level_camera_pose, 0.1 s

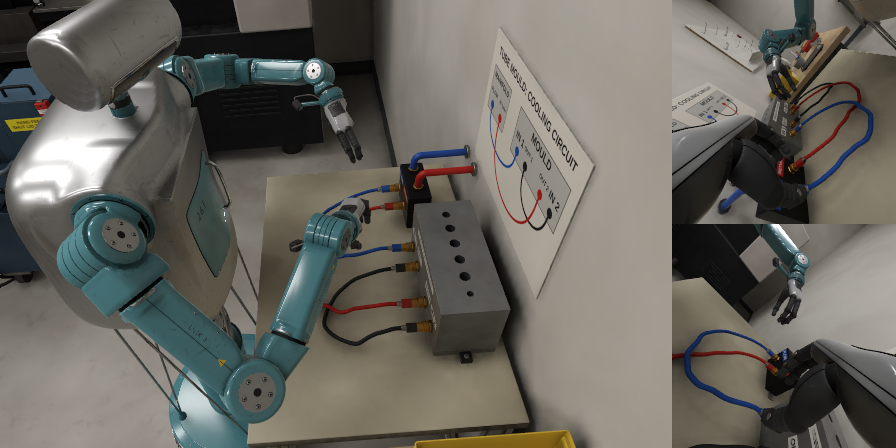R 7 762 700, 26 94 23, 20 -29 94, 47, tips 15 16 124, 21 78 125, 4 78 125. L -7 762 981, 29 93 -20, -30 29 91, 47, tips 15 -16 124, 21 -78 125, 4 -78 126. Base. Camera 921, -4 72 69, 100 6 0
R502691425526594523520471594047t500500500i500500500m500500500 L498691495529593480470529591047t500500500i500500500m500500500 B500500500

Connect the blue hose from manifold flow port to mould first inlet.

R497687423533591526526465590048 L494688497536590478465536587047m499501500
